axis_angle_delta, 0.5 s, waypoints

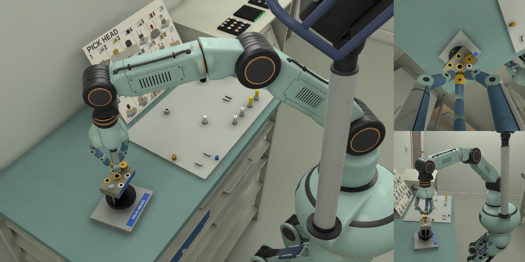R 369 505 206, 0 0 -100, -81 -58 0, 19, tips 0 -17 146, 15 9 146, -15 9 146. Base. Camera -285 889 1041, 49 -52 -70, -72 -69 1

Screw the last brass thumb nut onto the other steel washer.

position: -1.1 2.9 -2.8; rotation: 0.01 0.01 1.00 6.8; gripper: 0.4; thumb: 0.0 0.8 -0.3; index: -1.0 -0.6 -0.5; middle: 1.0 -0.5 -0.5
base: 0.0 0.0 0.0
